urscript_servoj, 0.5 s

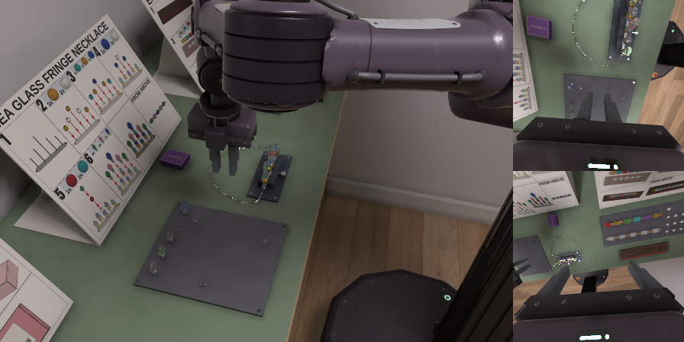R joints 135 22 -129 85 -75 42 144, 540 -165 361, 0 0 -100, 0 -100 0, 110. L joints 102 38 -116 100 -70 6 67, 481 176 134, 0 0 -100, -100 -10 0, 21. Torso joints 778. Camera 206 757 724, 25 -68 -68, -94 -35 1
servoj([2.3594, 0.3804, -2.2550, 1.4831, -1.3176, 0.7414, 2.5143]) # right
rq_move(0) # right
servoj([1.7742, 0.6554, -2.0209, 1.7469, -1.2218, 0.1033, 1.1696]) # left
rq_move(207) # left
set_torso([0.778])

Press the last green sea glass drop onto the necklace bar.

servoj([2.3596, 0.3807, -2.2549, 1.4841, -1.3177, 0.7410, 2.5148]) # right
servoj([1.6857, 0.7342, -2.1065, 1.4566, -1.1226, 0.1334, 0.8268]) # left
